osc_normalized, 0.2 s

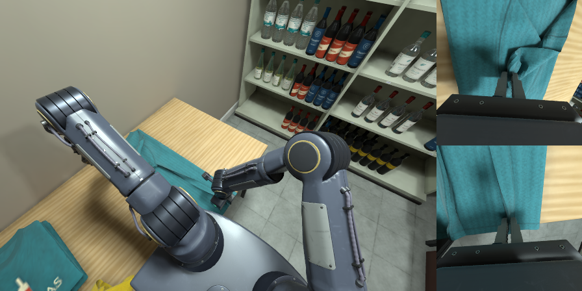R 255 167 829, 8 0 -100, 100 -2 8, 5. L 169 643 832, 47 -1 -88, 88 -1 47, 9. Base. Head 34 54. Camera 31 45 1597, 48 33 -82, 57 -82 0

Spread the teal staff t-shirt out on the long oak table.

[-0.009, 0.002, -0.003, -0.001, 0.062, 0.000, 0.63, -0.020, 0.004, 0.000, -0.004, 0.017, 0.000, 0.63, 0.000, 0.000, 0.000, 0.000, 0.000]
